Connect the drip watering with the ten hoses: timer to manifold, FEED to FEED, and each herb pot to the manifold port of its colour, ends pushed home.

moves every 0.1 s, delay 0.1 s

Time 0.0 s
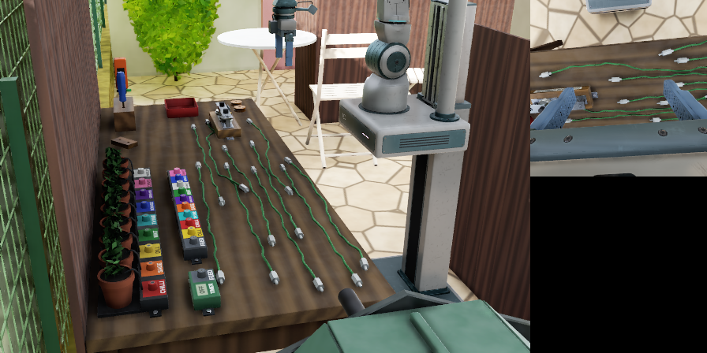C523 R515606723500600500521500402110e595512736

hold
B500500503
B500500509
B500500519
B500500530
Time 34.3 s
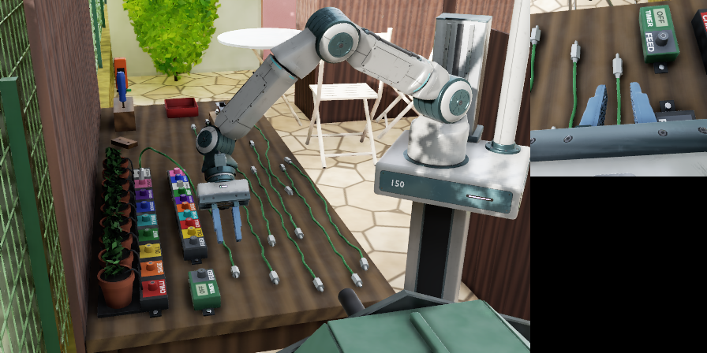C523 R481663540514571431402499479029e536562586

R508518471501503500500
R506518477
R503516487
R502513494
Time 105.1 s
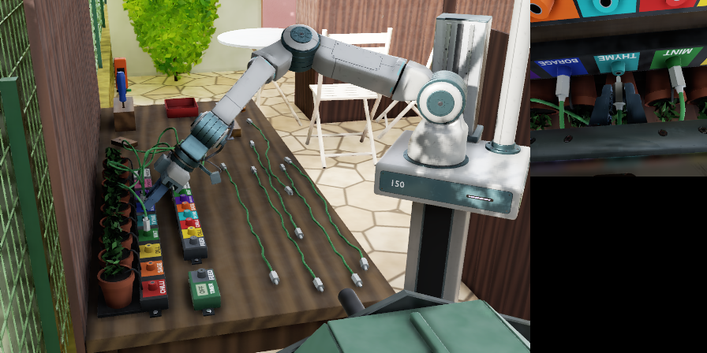C523 R429659580434574486521501402015e522581647

R501505500
R500505500
R500507500
R500509500
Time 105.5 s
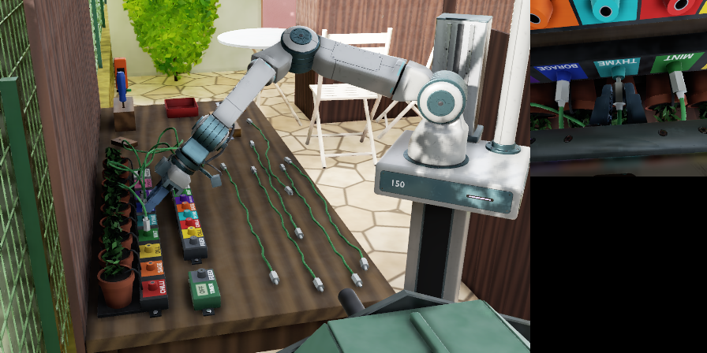C523 R429661580433573486521501402015e522582647

R500510500
R499511500
R499513500
R499515500
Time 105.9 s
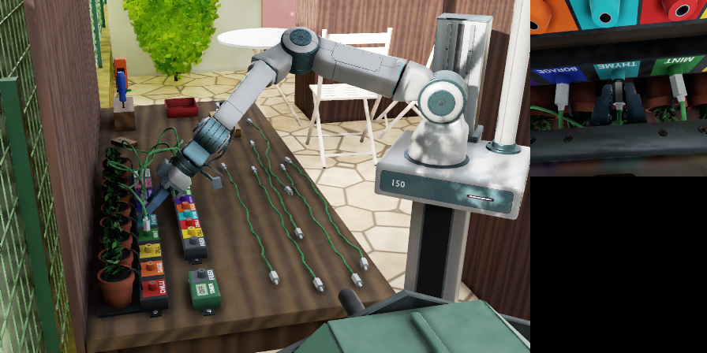C523 R429662580433572486521501402015e522583647

R499517500
R499519500e497512499
R499521500e497512499
R499523500e496513497
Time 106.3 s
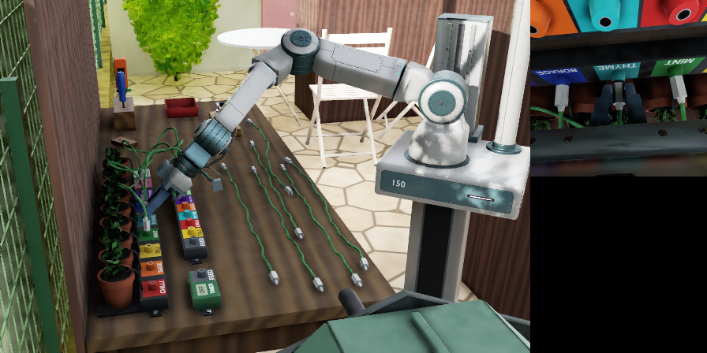C523 R429662580432572486521501402015e522584647

R499525500
R497503499500500500500
hold
R498500499500500499500
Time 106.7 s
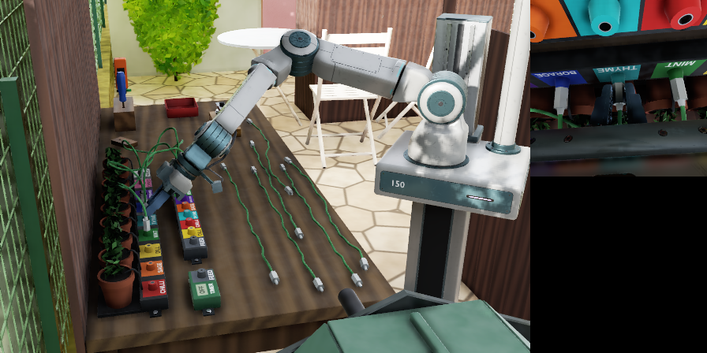C523 R429663580432571486521501402015e522584648

hold
hold
hold
R498498499
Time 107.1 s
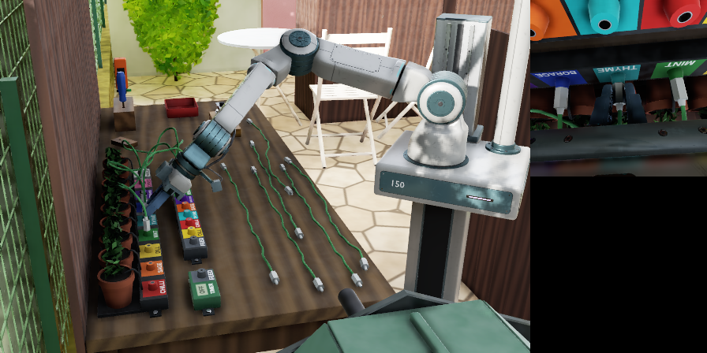C523 R429663580432572486521501402015e522583647

R498496499
hold
hold
R500500500500500500500
hold
